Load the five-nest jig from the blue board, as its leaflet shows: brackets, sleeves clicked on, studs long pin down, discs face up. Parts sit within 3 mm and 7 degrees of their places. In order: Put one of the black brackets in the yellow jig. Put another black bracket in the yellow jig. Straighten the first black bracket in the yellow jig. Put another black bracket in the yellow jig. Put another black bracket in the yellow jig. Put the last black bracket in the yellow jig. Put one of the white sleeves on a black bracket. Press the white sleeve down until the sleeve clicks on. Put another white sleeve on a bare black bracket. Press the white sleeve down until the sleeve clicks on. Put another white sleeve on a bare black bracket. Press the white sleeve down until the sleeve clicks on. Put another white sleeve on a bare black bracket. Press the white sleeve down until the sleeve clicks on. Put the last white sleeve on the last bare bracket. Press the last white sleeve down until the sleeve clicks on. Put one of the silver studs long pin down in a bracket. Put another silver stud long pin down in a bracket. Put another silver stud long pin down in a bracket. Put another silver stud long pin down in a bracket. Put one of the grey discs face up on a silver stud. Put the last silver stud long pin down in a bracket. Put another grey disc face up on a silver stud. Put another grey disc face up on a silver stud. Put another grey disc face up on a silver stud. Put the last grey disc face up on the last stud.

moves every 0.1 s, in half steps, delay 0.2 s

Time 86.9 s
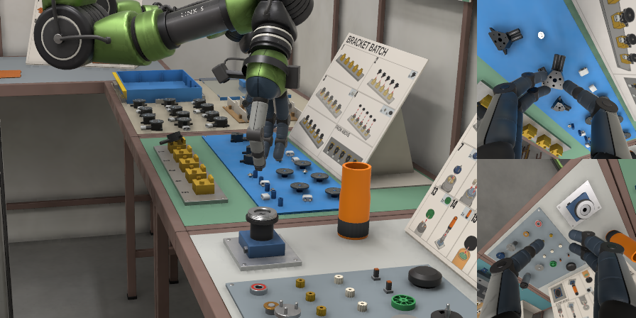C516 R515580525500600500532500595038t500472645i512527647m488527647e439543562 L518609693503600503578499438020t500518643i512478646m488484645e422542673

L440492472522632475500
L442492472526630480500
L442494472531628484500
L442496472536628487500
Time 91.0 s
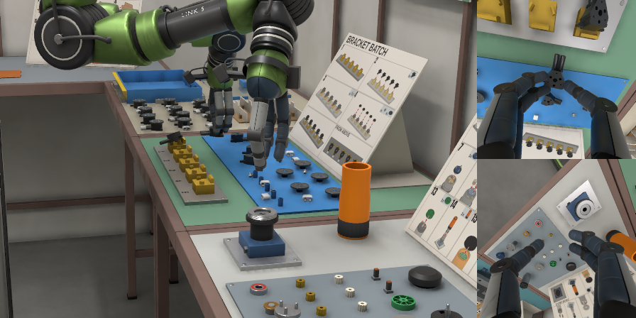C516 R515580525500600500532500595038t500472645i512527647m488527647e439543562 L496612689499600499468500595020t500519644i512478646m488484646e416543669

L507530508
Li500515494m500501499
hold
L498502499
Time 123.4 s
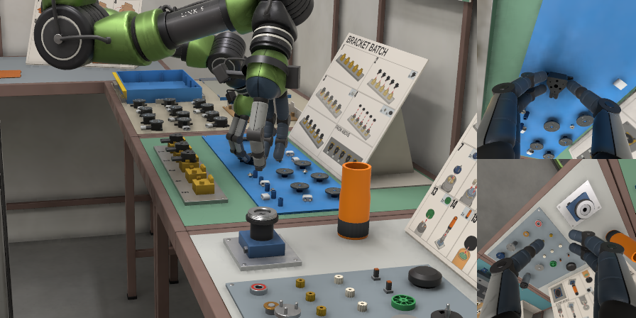C516 R515580525500600500532500595038t500472645i512527647m488527647e439543562 L512621671500600500581500559029t500525645i512478646m488480646e414543668

Lt500492498i500505499m500504499
Lt500495500i500504500m500502500
Lt500499500i500501500m500501500
Lt500495499i500505499m500505499
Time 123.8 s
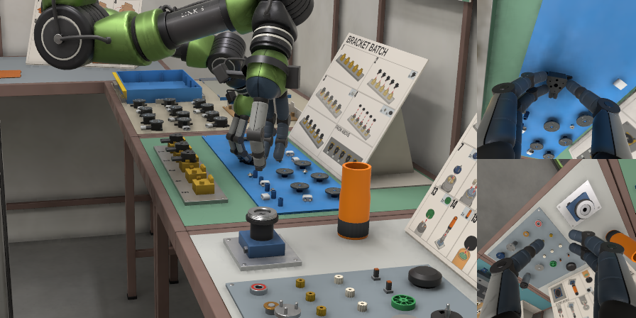C516 R515580525500600500532500595038t500472645i512527647m488527647e439543562 L512621671500600500581500559025t500522645i512478646m488482646e414543668

Lt500490496i500508497m500509497
Lt500489496i500509497m500509497
L499496502t500488496i500510497m500510497
L499486502
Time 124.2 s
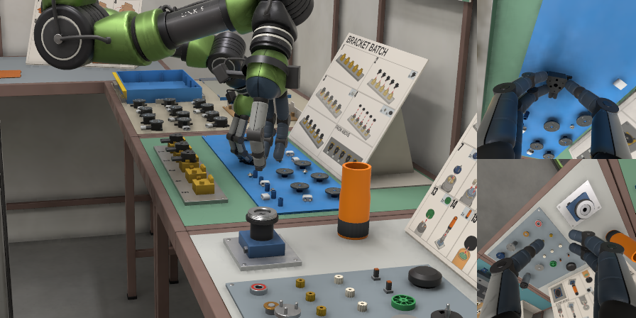C516 R515580525500600500532500595038t500472645i512527647m488527647e439543562 L512621671500600500581500559023t500521645i512479646m488483646e414543668

L497470501500498500500
L495448497499488497500
L491430491499472493500
L483434485497446485500
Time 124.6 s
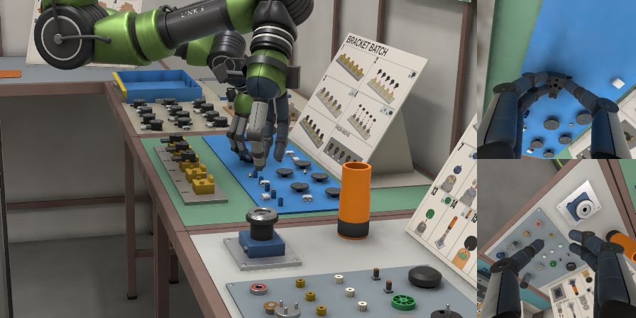C516 R515580525500600500532500595038t500472645i512527647m488527647e439543562 L512619671500600500581500559023t500521645i512479646m488483646e413543668

L476448476494420477500
L470468471488396471500
L467480467482380468500
L466488466476372472500
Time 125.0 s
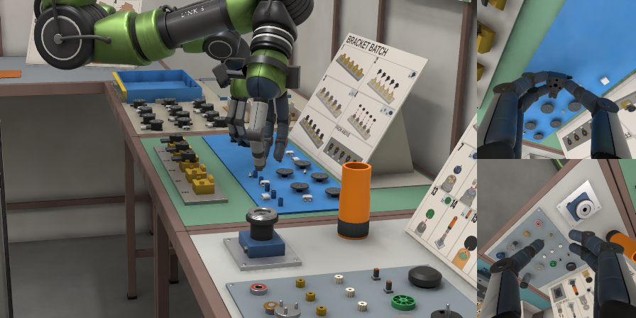C516 R515580525500600500532500595038t500472645i512527647m488527647e439543562 L510609668509600499559495581023t500521645i512479646m488483646e409543669

L467492467469370477500
L468494466463370481500
L466494465458372485500
L465494464455372488500
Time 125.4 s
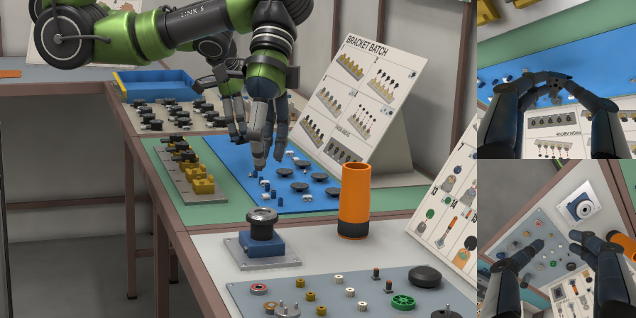C516 R515580525500600500532500595038t500472645i512527647m488527647e439543562 L505607663526597498494504600023t500521645i512479646m488483646e409543669

L465494464450372492500
L464498466447374498500
L466498465445374503500
L466498465444376507500
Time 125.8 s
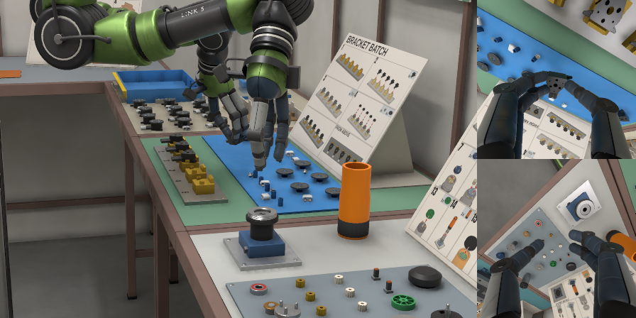C516 R515580525500600500532500595038t500472645i512527647m488527647e439543562 L500606657536593496433529568023t500521645i512479646m488483646e408543669

L467498463444376512500
L467500463447376515500
L467500463447374520500
L467502463449374521500
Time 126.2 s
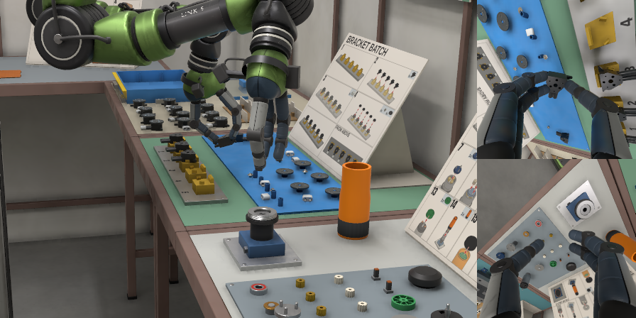C516 R515580525500600500532500595038t500472645i512527647m488527647e439543562 L495606651537593494407537501023t500521645i512479646m488483646e405543670

L468500461451374522500
L468502461456372525500
L468502461460370529500
L470504462467370533500
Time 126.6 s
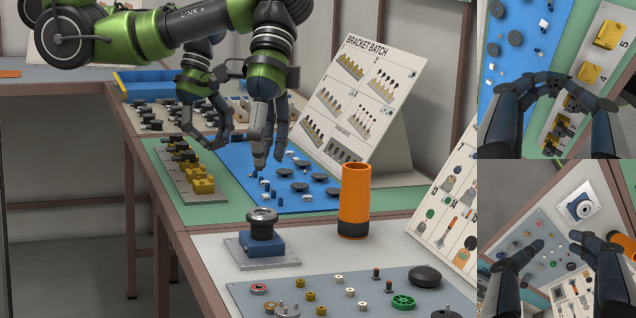C516 R515580525500600500532500595038t500472645i512527647m488527647e439543562 L490607645531595493427519434023t500521645i512479646m488483646e399542670

L470506462474374534500
L474510467484388535500
L479516471493406535500
L486522479502434530500
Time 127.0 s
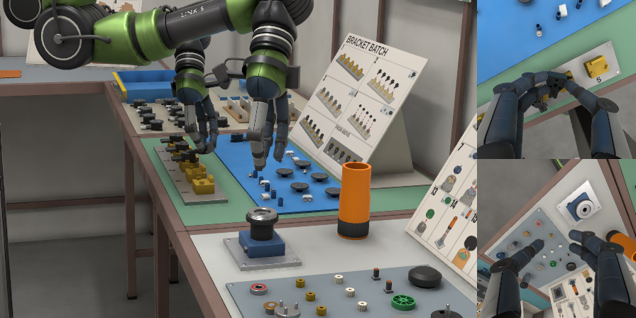C516 R515580525500600500532500595038t500472645i512527647m488527647e439543562 L485608640518598495487498401023t500521645i512479646m488483646e392541671

L491524486505460525500
L496518494503480515500
L497510496503492508500
hold
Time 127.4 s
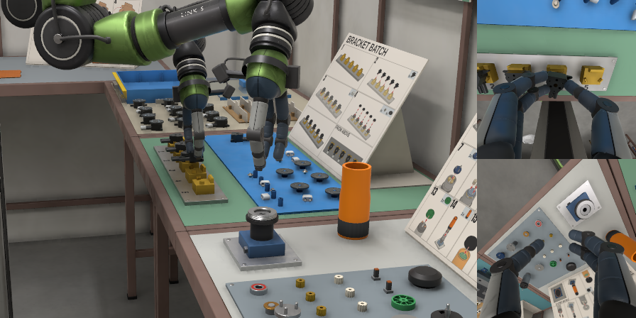C516 R515580525500600500532500595038t500472645i512527647m488527647e439543562 L483611637502600500523499403023t500521645i512479646m488483646e395541672

L497500501
hold
hold
hold
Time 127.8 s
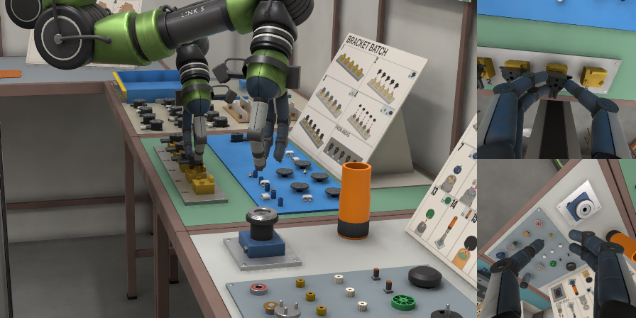C516 R515580525500600500532500595038t500472645i512527647m488527647e439543562 L483612636500600500525500403023t500521645i512479646m488483646e395541672

L498500499500498500500
L496502498502488501500
L496506498504478502500
L496508500504480502500
L496512500
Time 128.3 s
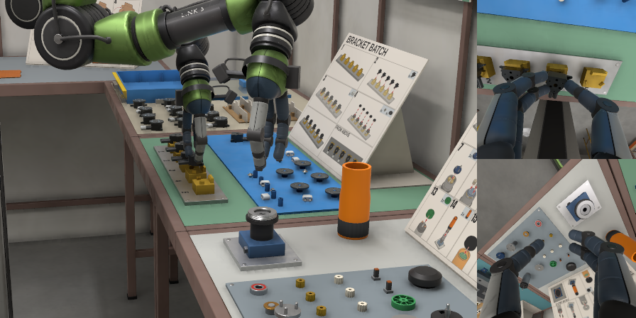C516 R515580525500600500532500595038t500472645i512527647m488527647e439543562 L483613636499600501530501405023t500521645i512479646m488483646e395541673

L496514500
L497514501
L498514499
L498512499
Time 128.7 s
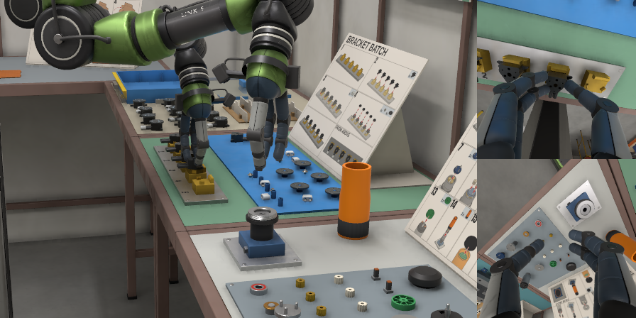C516 R515580525500600500532500595038t500472645i512527647m488527647e439543562 L482615636499600502535502406023t500521645i512479646m488484646e395541673

hold
L497502501
L497502501
hold
hold
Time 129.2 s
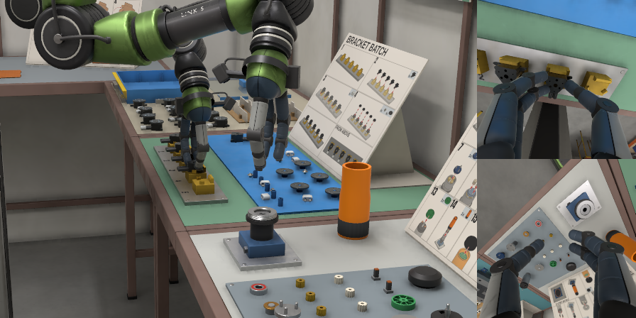C516 R515580525500600500532500595038t500472645i512527647m488527647e439543562 L483616636499600502535502406023t500521645i512479646m488484646e395541673

Lt500493498i500507498m500507497
L497500501t500498500i500502500m500502500
L497496501496500494500t500501500i500499500m500499500
L496488503495502488500t500502500i500497500m500498500
L498468512491512478500t500503500i500496500m500496500
L501450525491528470500t500505500i500495500m500493500
L506452546497554467500i500497500m500491500
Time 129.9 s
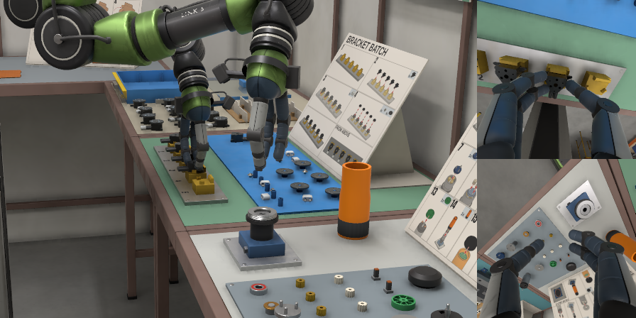C516 R515580525500600500532500595038t500472645i512527647m488527647e439543562 L482615636502600500535500406027t500523645i512477646m488482647e392541673

L509464565505578464500
L516480582517600466500m500496500
L521488594527616469500t500501500
L523492600538624475500
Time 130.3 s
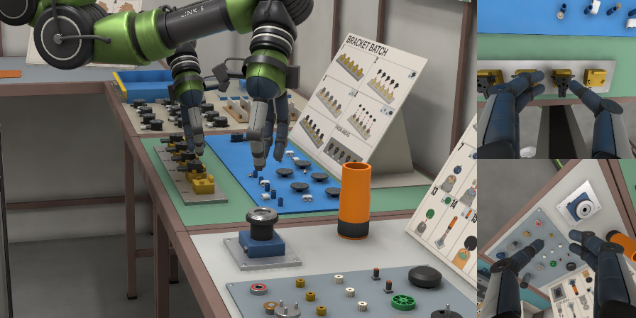C516 R515580525500600500532500595038t500472645i512527647m488527647e439543562 L484608644519598496505495400037t500528645i512473646m488473647e388540670

L521496603546626481500
L523496604552624486500
L522496606556624491500
L522498606560622497500
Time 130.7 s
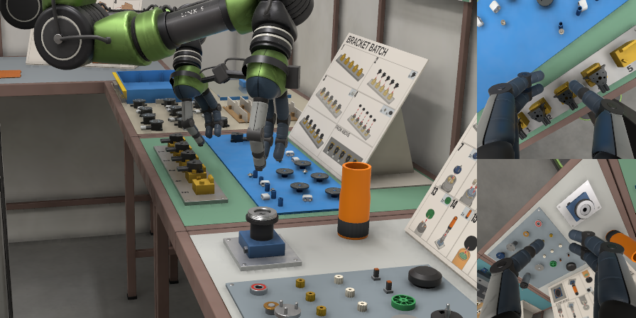C516 R515580525500600500532500595038t500472645i512527647m488527647e439543562 L488607659532595498443518420038t500528645i512473646m488472647e396542667

L522498606563622501500
L523498604563622505500
L522498606562622511500
L524498607561624518500
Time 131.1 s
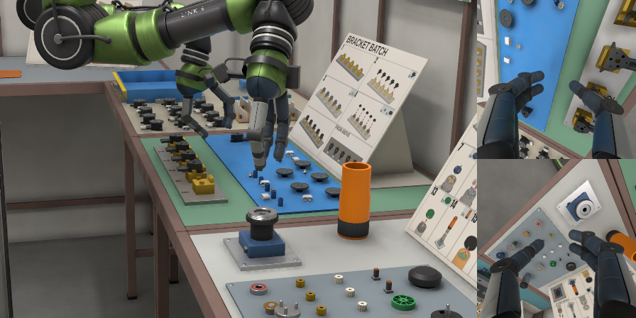C516 R515580525500600500532500595038t500472645i512527647m488527647e439543562 L492607676537593504409537481038t500528645i512473646m488472647e403542668

L526500608558624523500
L526500608551626528500
L527502609546626533500
L526506608537626537500
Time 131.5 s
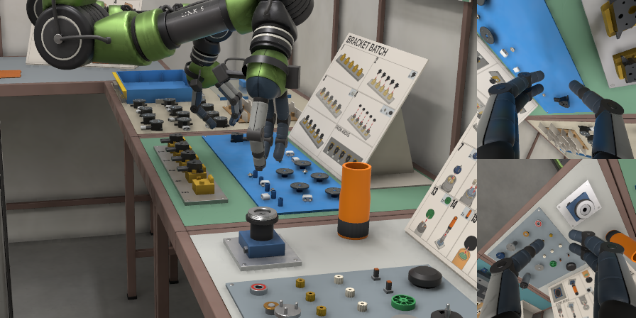C516 R515580525500600500532500595038t500472645i512527647m488527647e439543562 L496607693533594508418524552038t500528645i512473646m488472647e407543668

L526512606527624539500
L524528593516612540500
L521542581506596537500
L515546557500568531500
